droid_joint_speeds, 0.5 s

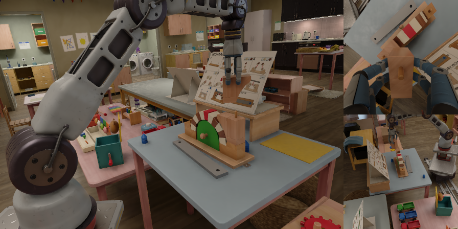R joints 50 39 56 0 85 -41, 741 -519 308, 0 0 -100, 99 -15 0, 41, tips 19 -28 146, 18 29 146, -18 29 146, -18 -28 146. Torso joints 332. Base. Camera -126 -319 472, 95 5 -31, 2 -100 -9

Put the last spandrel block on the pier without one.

[-0.35, 0.03, 0.00, 0.00, -0.03, 1.07, 0.79, 0.000, 0.000, 0.000, 0.000, 0.000, 0.000, 0.000, 0.000, 0.000, 0.000, 0.000, 0.000, 0.000, 0.000, 0.000, 0.000]
